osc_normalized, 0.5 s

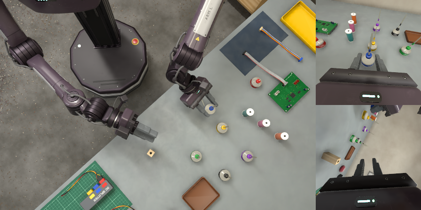R 582 266 141, 49 86 -12, -41 35 84, 24. L 494 489 63, 58 59 -56, 71 -70 0, 41. Camera 607 281 994, -15 1 -99, 8 100 0

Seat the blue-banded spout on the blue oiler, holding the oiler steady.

[0.001, -0.002, 0.000, 0.000, 0.000, 0.000, 0.57, -0.042, 0.048, -0.231, 0.010, -0.008, 0.043, -0.16]
